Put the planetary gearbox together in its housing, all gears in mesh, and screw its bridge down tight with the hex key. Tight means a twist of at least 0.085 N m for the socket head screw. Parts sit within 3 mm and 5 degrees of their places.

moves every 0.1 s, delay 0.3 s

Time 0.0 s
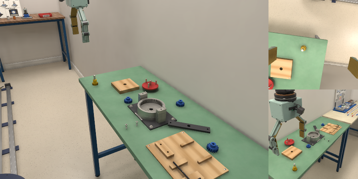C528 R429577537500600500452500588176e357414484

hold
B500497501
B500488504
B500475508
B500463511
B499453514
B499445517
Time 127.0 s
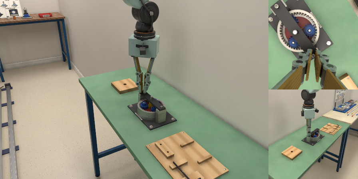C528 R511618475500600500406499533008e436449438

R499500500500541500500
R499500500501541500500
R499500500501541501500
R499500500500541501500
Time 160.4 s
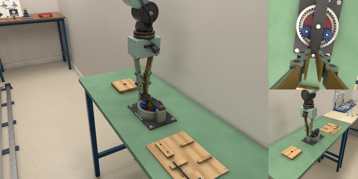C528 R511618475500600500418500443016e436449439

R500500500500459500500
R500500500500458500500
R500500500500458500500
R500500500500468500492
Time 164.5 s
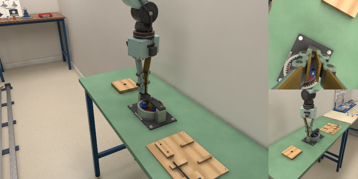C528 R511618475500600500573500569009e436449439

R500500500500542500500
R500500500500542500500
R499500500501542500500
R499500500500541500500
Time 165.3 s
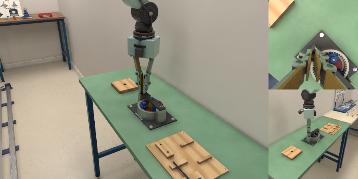C528 R511618475500600500588500453008e436449439

R500500500500502501500
hold
hold
R499500500500499500508
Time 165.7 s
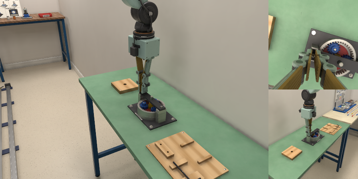C528 R511618475501600500560500420008e436449438

hold
hold
hold
hold
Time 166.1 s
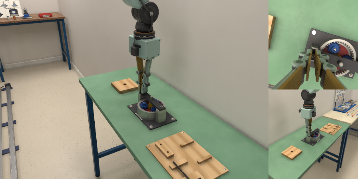C528 R511618475500600500561500421008e436449439

R500500500500488500500
R500500500500472500500
R500500500500462500500
R500499500500459500500
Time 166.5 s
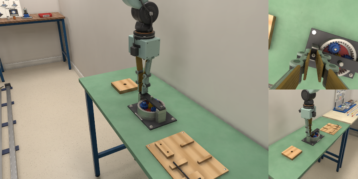C528 R511618475500600500561500421016e436449439

R500500500500459500500
R500500500500460500500
R500500500500460500500
R500500500500459500500
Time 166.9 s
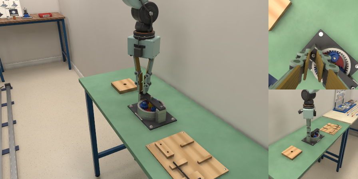C528 R511618475500600500591500460016e436449439

R500500500500459500500
R500500500500460500500
R500500500500460500500
R500500500500460500500
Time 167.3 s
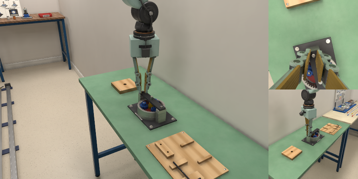C528 R511618475500600500598500519016e436449439

R500500500500460500500
R500500500500460500500
R500500500500459500500
R500500500500459500500
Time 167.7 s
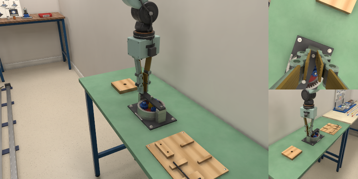C528 R511618475500600500570500571016e436449439

R500500500500460500500
R500500500500460500500
R500500500500460500500
R500500500500460500500
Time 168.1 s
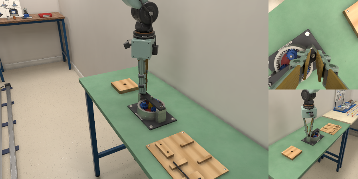C528 R511618475500600500517500599016e436449438

R500500500500459500500
R500500500500459500500
R500500500500460500500
R500500500500460499500
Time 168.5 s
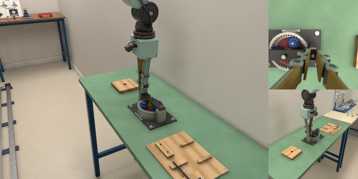C528 R511618475500600500458500591016e436449438

R500500500500460499500
R500499500500460500500
R501500500499460500500
R500501500499459500500
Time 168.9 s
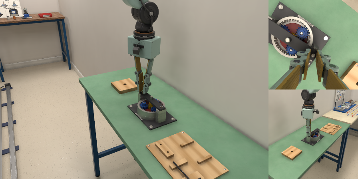C528 R511618475500600500414500550016e436449438

R499500500500459500500
R500500500500460500500
R500500500500462500491
R500500501500475500500
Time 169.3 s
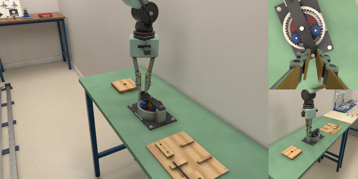C528 R511618475500600500400500492016e436449439

R500500500500491500500
R500500500500499500500
hold
hold
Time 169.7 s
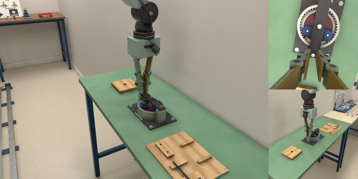C528 R511618475500600500417500444015e436449439

R500500500500502500500
R500500500500516500500
R500500500500532500500
R500500500500540500500
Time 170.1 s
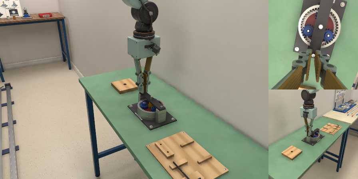C528 R511618475500600500418500443009e436449439

R500500499500542500500
R500500499500542500500
R499500499500542500500
R499500500500541500500
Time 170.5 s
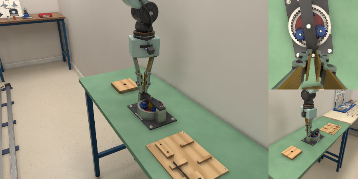C528 R511618475500600500401500486009e436449439

R499500500500542500500
R499500499500542500500
R499500499500541500500
R499500499500541500500
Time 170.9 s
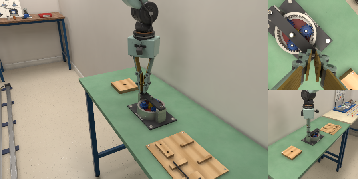C528 R511618475500600500412500547009e436449439

R499500500501542501500
R499500500501542501500
R499500500500541500500
R499500500500541500500
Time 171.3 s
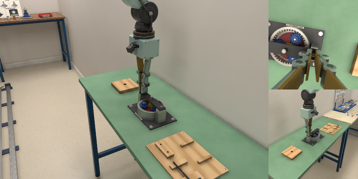C528 R511618475501600500455501590009e436449439

R500500500500542500500
R500500500500542501500
R500500500500542501500
R500500500501541500500
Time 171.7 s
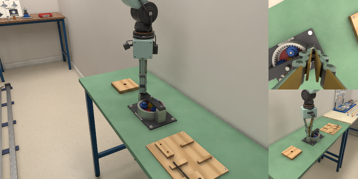C528 R511618475501600500516500599008e436449439

R500500500501541499500
R500500500500538500500
R500500500500523500500
R500500500500508500500
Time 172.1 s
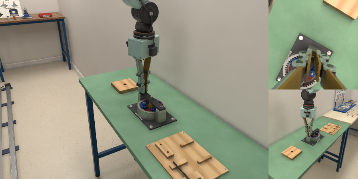C528 R511618475500600500570500571009e436449439

hold
hold
R500500500500516500500
R500500500500533500500
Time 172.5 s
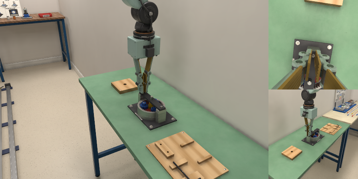C528 R511618475500600500588500548009e436449439

R500500500500541500500
R500500500500541500500
R500500500500533500500
R499500500500517500500
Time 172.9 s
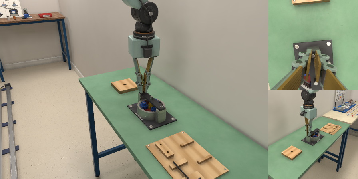C528 R511618475500600500598500519009e436449439

hold
hold
R499500500500499500510
hold
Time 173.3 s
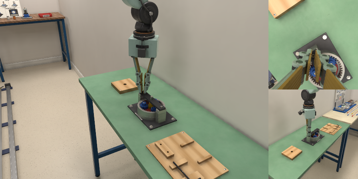C528 R511618475500600500598500481008e436449439

hold
R500500500
hold
hold
R501490496500499500500
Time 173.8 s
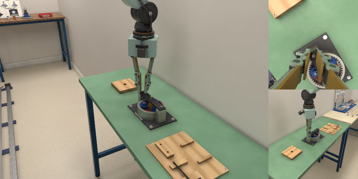C528 R510618475500600500598499481018e436449439

R503482489501497500500
R507480474505492499500
R511488462509487498500
R513492455511486497500
R512496456512488497500
